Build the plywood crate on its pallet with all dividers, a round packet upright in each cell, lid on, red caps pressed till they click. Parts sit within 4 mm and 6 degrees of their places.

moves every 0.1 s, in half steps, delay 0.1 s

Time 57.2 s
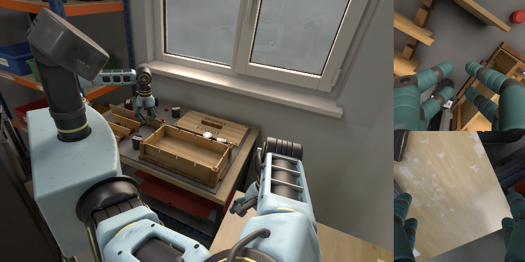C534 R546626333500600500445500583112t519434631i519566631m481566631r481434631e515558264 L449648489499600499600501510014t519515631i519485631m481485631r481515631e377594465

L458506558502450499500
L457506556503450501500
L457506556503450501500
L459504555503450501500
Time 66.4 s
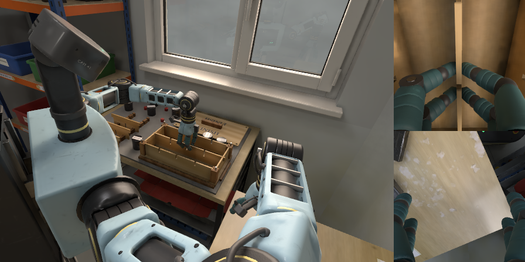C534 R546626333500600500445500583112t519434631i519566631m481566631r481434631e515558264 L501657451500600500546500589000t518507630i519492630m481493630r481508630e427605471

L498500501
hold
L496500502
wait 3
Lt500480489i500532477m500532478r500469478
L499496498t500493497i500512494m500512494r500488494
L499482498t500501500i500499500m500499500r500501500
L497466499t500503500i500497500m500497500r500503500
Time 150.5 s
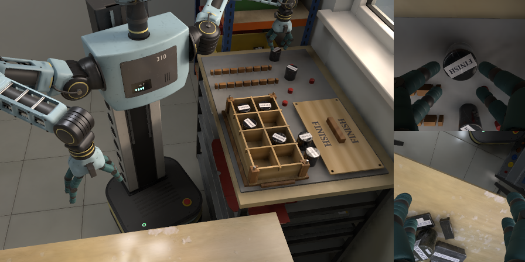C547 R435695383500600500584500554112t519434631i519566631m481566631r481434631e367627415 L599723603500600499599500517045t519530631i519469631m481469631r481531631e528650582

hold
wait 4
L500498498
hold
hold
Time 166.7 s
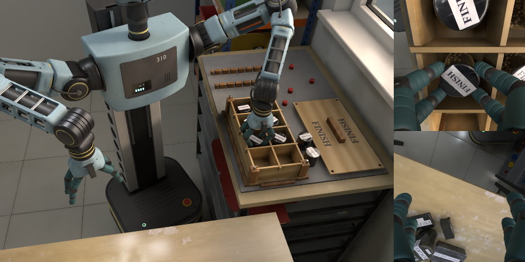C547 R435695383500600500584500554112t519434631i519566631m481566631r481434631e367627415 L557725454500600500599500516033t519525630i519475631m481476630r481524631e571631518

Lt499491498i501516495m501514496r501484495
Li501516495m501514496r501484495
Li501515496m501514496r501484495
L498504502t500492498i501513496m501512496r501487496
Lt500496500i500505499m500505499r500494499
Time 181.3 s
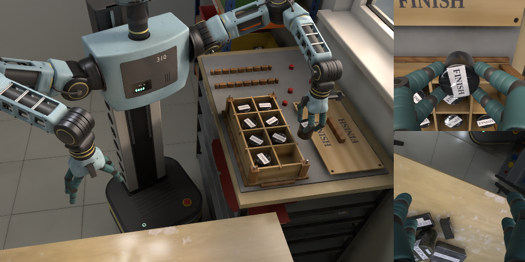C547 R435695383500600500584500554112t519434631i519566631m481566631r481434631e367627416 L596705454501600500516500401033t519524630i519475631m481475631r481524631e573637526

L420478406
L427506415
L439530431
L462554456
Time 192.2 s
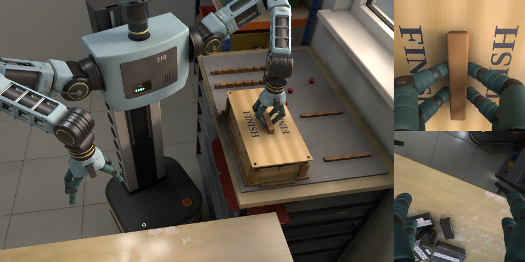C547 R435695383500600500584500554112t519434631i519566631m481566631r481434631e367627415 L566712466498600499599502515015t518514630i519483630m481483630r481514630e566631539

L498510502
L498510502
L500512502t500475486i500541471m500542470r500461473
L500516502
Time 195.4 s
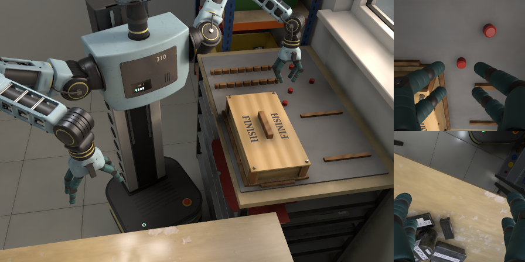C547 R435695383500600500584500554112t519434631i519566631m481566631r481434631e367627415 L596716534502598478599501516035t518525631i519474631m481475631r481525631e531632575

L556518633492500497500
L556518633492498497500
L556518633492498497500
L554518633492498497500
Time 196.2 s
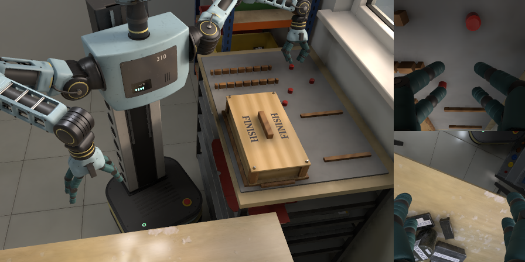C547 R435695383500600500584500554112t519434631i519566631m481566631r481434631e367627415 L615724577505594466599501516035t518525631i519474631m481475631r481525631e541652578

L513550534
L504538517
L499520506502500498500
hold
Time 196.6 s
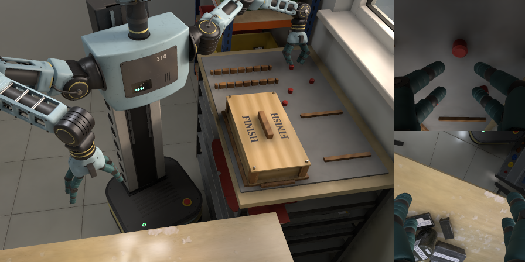C547 R435695383500600500584500554112t519434631i519566631m481566631r481434631e367627415 L617730581505594465599501516035t518525631i519474631m481475631r481525631e545656576

L498500502
hold
hold
L498506502e500510502
L498514500
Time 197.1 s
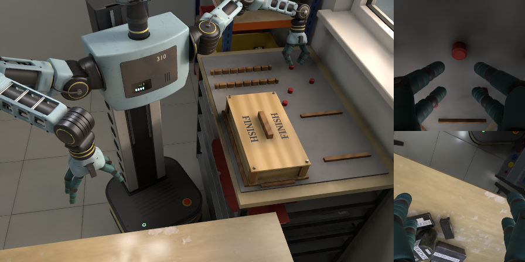C547 R435695383500600500584500554112t519434631i519566631m481566631r481434631e367627415 L617731581505594466599500516035t518525631i519474631m481475631r481525631e545657576

L498522500
L500526500
L500526500
L500522500
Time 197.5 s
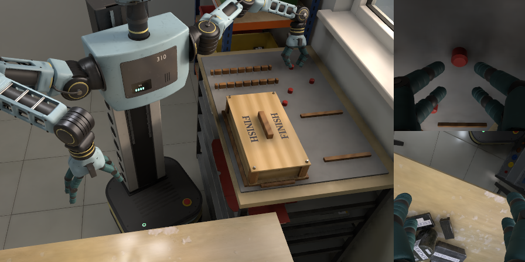C547 R435695383500600500584500554112t519434631i519566631m481566631r481434631e367627415 L617735582505594466599500516035t518525631i519474631m481475631r481525631e545659576

L498514500
hold
hold
hold
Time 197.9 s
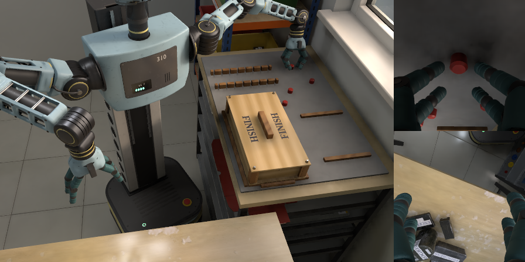C547 R435695383500600500584500554112t519434631i519566631m481566631r481434631e367627415 L617737581505594466599500516035t518525631i519474631m481475631r481525631e546660576

L498500500t500495500i500507499m500505500r500495500
Lt500496500i500505499m500504500r500497500
L498502500t500488496i500520493m500519494r500482494
L498502500t500496500i500505500m500504500r500496500
L498502500t500497501m500503501r500497501
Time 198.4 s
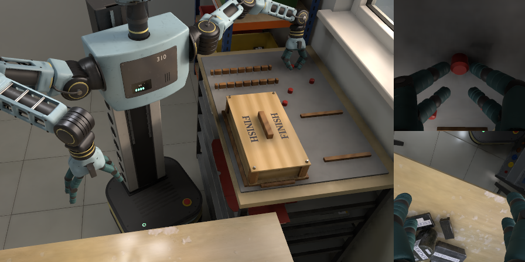C547 R435695383500600500584500554112t519434631i519566631m481566631r481434631e367627415 L617738581505594466599500516018t518518629i519484629m481484629r481516629e546660576

Lt500503502i500495502m500499503r500501503
Lr500499502
Lt500490496i500516494m500514494r500486495
L498496500t500476489i500534482m500530482r500470483
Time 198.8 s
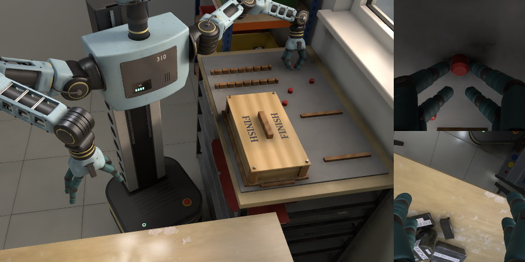C547 R435695383500600500584500554112t519434631i519566631m481566631r481434631e367627415 L617738581505594466599500516024t518520631i519481631m481485631r481515631e546661576

L498492500t500499500i500499500m500499500r500501500
L498474500t500491497i500514495m500508497r500492497
L495454495t500481492i500528485m500521489r500479488
L485444476500502500500t500475487i500536477m500529480r500470479
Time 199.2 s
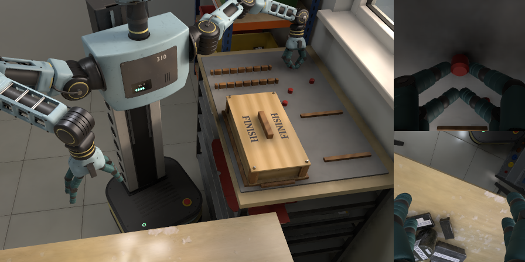C547 R435695383500600500584500554112t519434631i519566631m481566631r481434631e367627415 L617736581506594466599500516017t518517630i519484630m481494628r481506628e546660576

L473446450500506500500t500478489i500534480m500526483r500474483
L457452419500508500500t500479491i500532482m500524485r500476485
L446458395500512500500t500481491i500530483m500522486r500477486e439450518
L438462380498512500500t500482492i500529484m500521487r500478487
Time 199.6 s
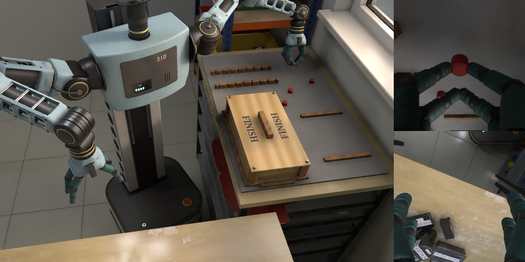C547 R435695383500600500584500554112t519434631i519566631m481566631r481434631e367627415 L611727570504594467599500513015t518516630i519484630m481495628r481505628e537650579

L435464376498514500500i500528485m500520487r500479487
L435464374498514500500t500483493i500527486m500519488r500480488
L433464373498514502500m500519489
L433464373498514502500t500484493m500518489r500481488e470466498
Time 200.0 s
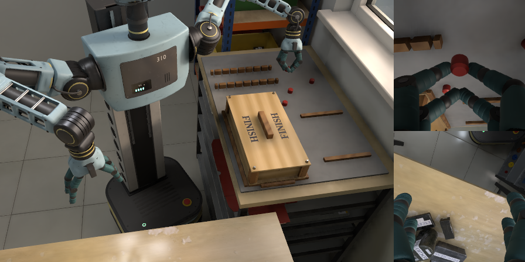C547 R435695383500600500584500554112t519434631i519566631m481566631r481434631e367627415 L602722552503594467600499506015t518516630i519484630m481495628r481505628e531644580

L433466373498514502500i500526487r500481489
L435466374498514502500r500482489
L435466374498514502500
L437466376498512502500
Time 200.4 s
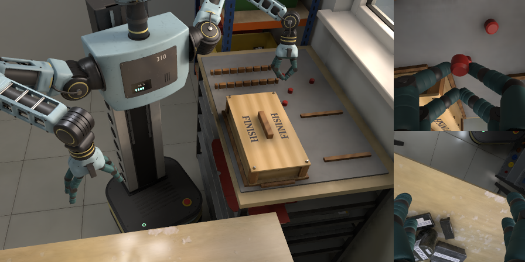C547 R435695383500600500584500554112t519434631i519566631m481566631r481434631e367627415 L590715529500594467600499497015t518516630i519484630m481495628r481505628e526636578

L438468380496512501500e507484491
L449474402496510501500e511492493
L461480430498508502500e511498495
L477488460
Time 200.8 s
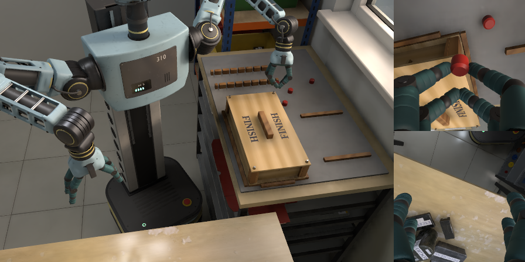C547 R435695383500600500584500554112t519434631i519566631m481566631r481434631e367627415 L581711512497594467600500491015t518516630i519484630m481495628r481505628e528634577

hold
hold
hold
L500500500498500500500t500485494m500517490
hold
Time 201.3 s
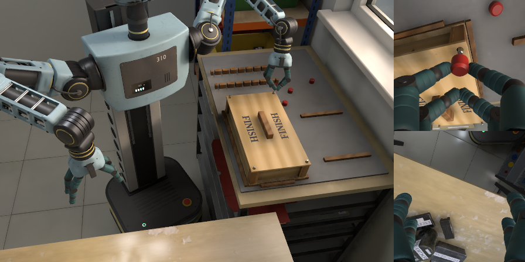C547 R435695383500600500584500554112t519434631i519566631m481566631r481434631e367627415 L580710509497594466600500490015t518516630i519484630m481495628r481505628e528634576

hold
L498508500
L498516500502500502500
L500522500
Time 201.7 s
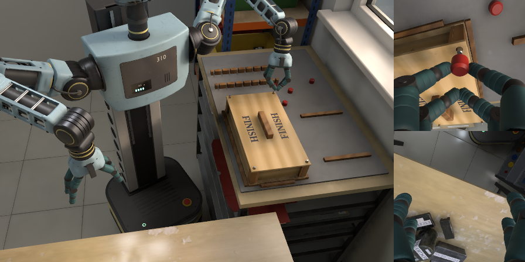C547 R435695383500600500584500554112t519434631i519566631m481566631r481434631e367627415 L580710509497594466600500491015t518516630i519484630m481495628r481505628e528634577

L500522498504500503500
L500520500
L498518500
L500516502
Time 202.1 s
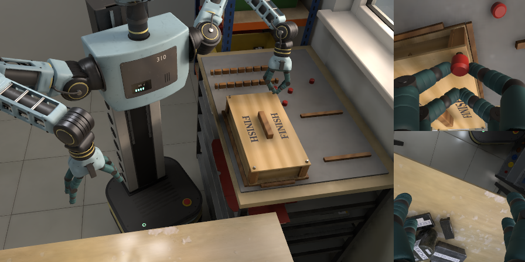C547 R435695383500600500584500554112t519434631i519566631m481566631r481434631e367627415 L580714509495594467600502491015t518516630i519484630m481495628r481505628e532634575

L500512502
L500508502
hold
hold
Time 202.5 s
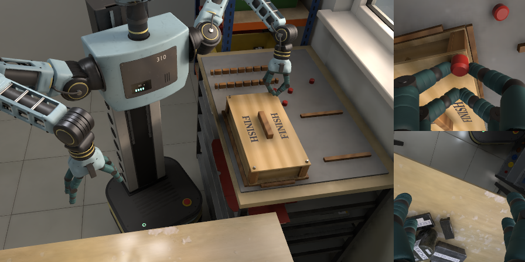C547 R435695383500600500584500554112t519434631i519566631m481566631r481434631e367627415 L580716509495594468600502491015t518516630i519484630m481495628r481505628e532634575

hold
Lt500492498i500513495m500509496r500491496
L500496500t501500500i500499500m500501500r500501500
L498486500t500502500i500498500m500498500r500502500
L500476502t500504500i500496500m500496500r500504500
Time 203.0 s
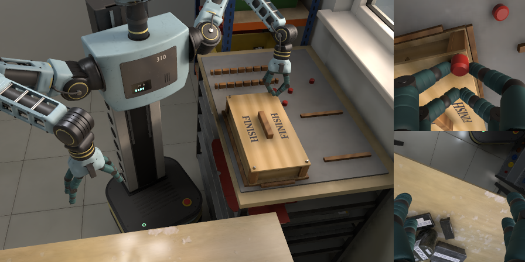C547 R435695383500600500584500554112t519434631i519566631m481566631r481434631e367627415 L580716509495595468600502491018t518517630i519483630m481494628r481507629e532634575

L502468500t500509500i500492500m500486501r500512501
L508468499t500509500i500491500m500485502r500514502
L523476497t500504500i500495500m500486502r500513502
L535488497r500509501
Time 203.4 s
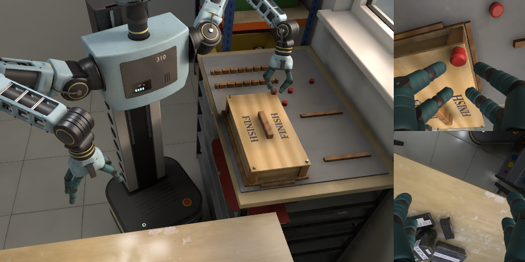C547 R435695383500600500584500554112t519434631i519566631m481566631r481434631e367627415 L581711509495595468600502491034t518526630i519475631m481482630r481518630e531633575

L533500499t500499501m500495501r500505501
L522508499i500500501
L510514499
L502516498r500501500
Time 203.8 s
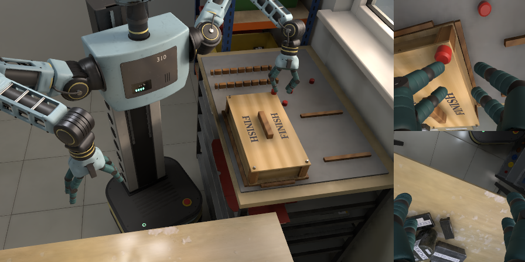C547 R435695383500600500584500554112t519434631i519566631m481566631r481434631e367627415 L586711508495594468600502490035t518525631i519475631m481476631r481524631e535634574

L498518498m500499500
L498522498
L500526498
L503528496i500500501
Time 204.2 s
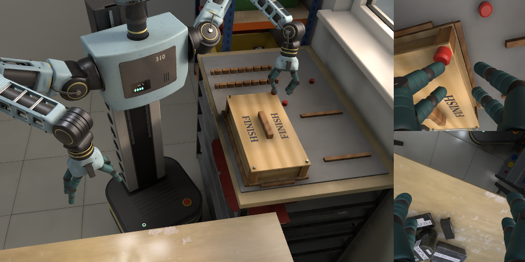C547 R434695383500600500584500554112t519434631i519566631m481566631r481434631e367627415 L586713508495595468600502491034t518525631i519475630m481475631r481525631e536635574

hold
Li500499503
Li500498504
L506524499
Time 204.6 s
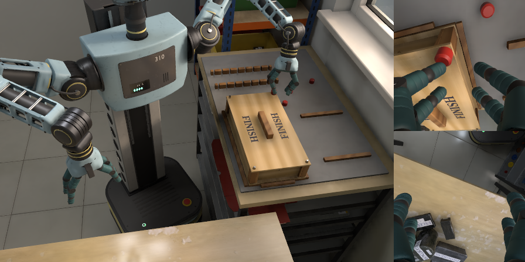C547 R434695383500600500584500554112t519434631i519566631m481566631r481434631e367627415 L586713508494595469600504491033t518525631i519476628m481475631r481525631e537635573

Li500497505
hold
L506520499i500497506
L506516499
L506508501i500496505
L506498501
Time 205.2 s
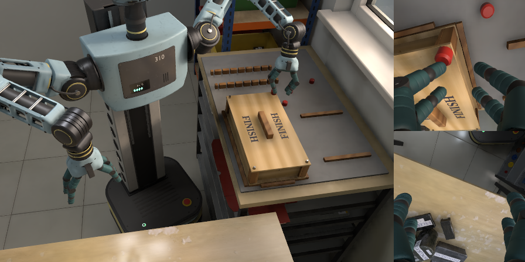C547 R434695383500600500584500554112t519434631i519566631m481566631r481434631e367627415 L586713508493595469599504491033t518525631i519476631m481475631r481525631e537635573

L504486503i500496503
L502470502
L500454502496504497500e482502510
L499442504498508498500i500501498
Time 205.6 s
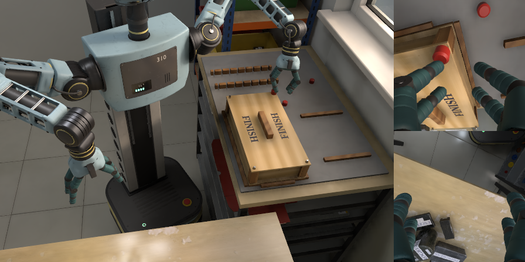C547 R435695383500600500584500554112t519434631i519566631m481566631r481434631e367627415 L587711508494595468600503491036t518525631i519473634m481475631r481525631e535634574

L503456508498518498500i500503497
L510484514498530498500
L514510518498540500500
L517526521498544500500
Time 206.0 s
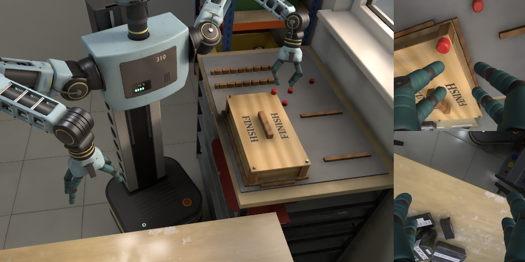C547 R435695383500600500584500554112t519434631i519566631m481566631r481434631e367627415 L588704510492594468598501479034t518525631i519475632m481475631r481525631e535636575

L517530521498546500500
L515532520498548498500
L513532520500548498500
L515532520500546498500
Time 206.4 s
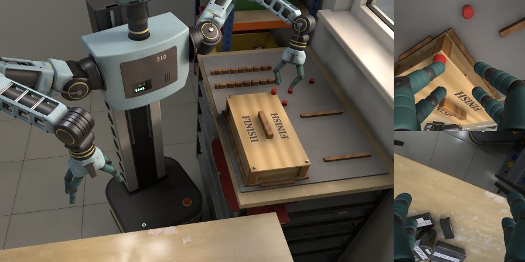C547 R435695383500600500584500554112t519434631i519566631m481566631r481434631e367627415 L591709513484594470589501454034t518525631i519475631m481475631r481525631e541640574

L515536520500546500500
L515542520498546500500
L514558518498542500500
L510578516500534498500
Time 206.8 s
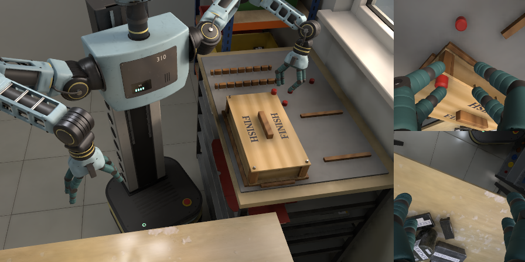C547 R435695383500600500584500554112t519434631i519566631m481566631r481434631e367627415 L593715516476594475573500432034t518525631i519475631m481475631r481525631e547644572

L507586511500522498500e530528488
L501576506500512498500
L499552504
L498526502
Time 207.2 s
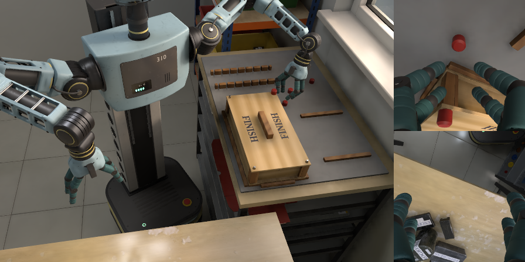C547 R435695383500600500584500554112t519434631i519566631m481566631r481434631e367627415 L595727518473594478564500423034t518525631i519475631m481475631r481525631e551647570

L498510502
hold
hold
hold
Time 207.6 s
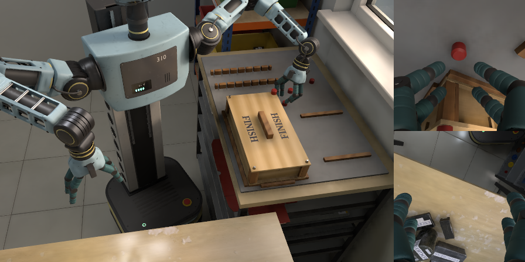C547 R435695383500600500584500554112t519434631i519566631m481566631r481434631e367627415 L594731518474594478563500423034t518525631i519475631m481475631r481525631e551648570

L498506502
L498514502
L498522500
L498528500
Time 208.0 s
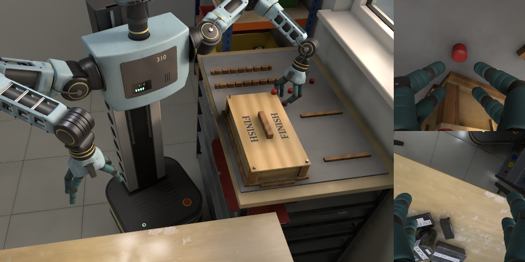C547 R435695383500600500584500554112t519434631i519566631m481566631r481434631e367627415 L594732518474594478563500423034t518525631i519475631m481475631r481525631e552648570

L498528500
L498524502
hold
hold
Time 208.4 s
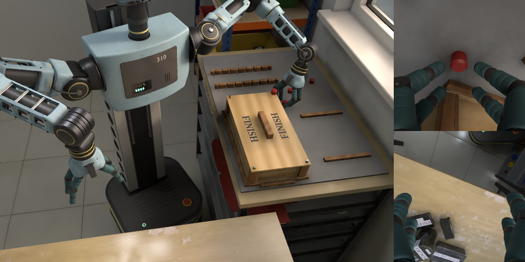C547 R435695383500600500584500554112t519434631i519566631m481566631r481434631e367627415 L594737518473594478563500423034t518525631i519475631m481475631r481525631e553649569

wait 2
L498500500t500489500i500506500m500511500r500489500
L498502500
Lt500494500i500506500m500506500r500495500
L498502502t500496500i500506500m500504500r500496500
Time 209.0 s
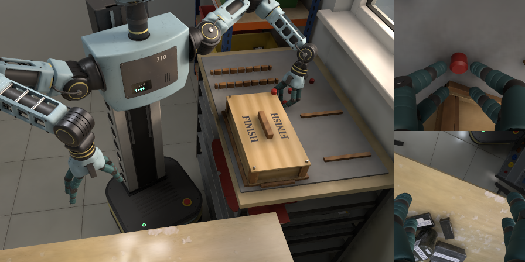C547 R435695383500600500584500554112t519434631i519566631m481566631r481434631e367627415 L594737518474594478563500423023t518518632i519479631m481481631r481519631e554650569

L498502502t500496499i500505499m500504499r500496499
Lt500489496i500513495m500513495r500486495
Lt500484493i500522490m500521490r500479490
Lt500486493i500520491m500516492r500484492
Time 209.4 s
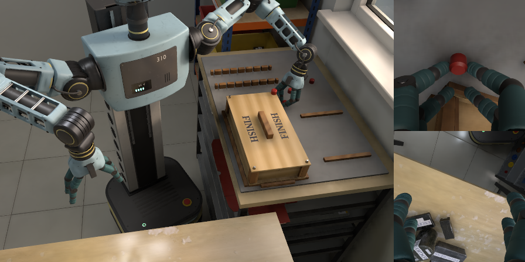C547 R435695383500600500584500554112t519434631i519566631m481566631r481434631e367627415 L594738518474594478563500423017t518515631i519482631m481490629r481509629e554650569

L500498502t500489496i500517494m500507497r500493497
L500494502t500491496i500515494m500504498r500496498
L498480502
L498462502t500491497i500515494m500504498
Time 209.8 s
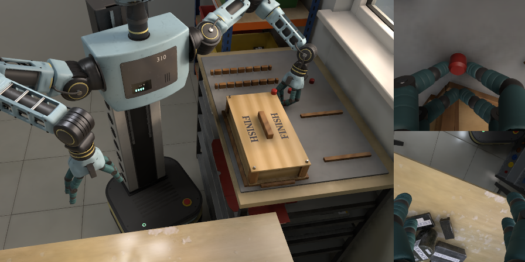C547 R435695383500600500584500554112t519434631i519566631m481566631r481434631e367627415 L594738518474594478563500423016t518514630i519482631m481494627r481506627e554650569

L498434500
L496410497t500490496i500516493m500506497r500494497
L492394487e474482514
L484388471500502500500e480490511
